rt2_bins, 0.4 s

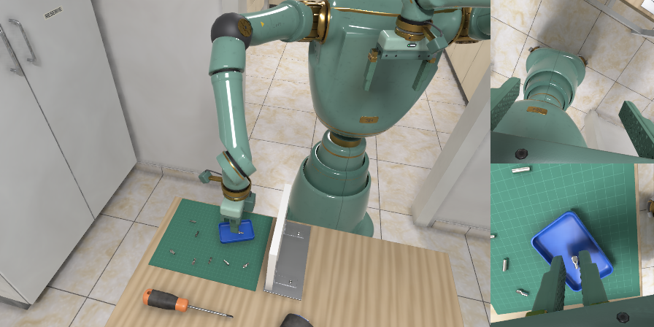R 524 -433 859, 4 -1 -100, -97 25 -4, 17. L 343 -64 1164, 0 0 -100, 0 -100 0, 110. Camera 1039 -423 1559, -73 2 -68, 1 100 1

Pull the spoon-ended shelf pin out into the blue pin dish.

0 125 118 184 128 128 127 125 128 128 128 128 128 128 0
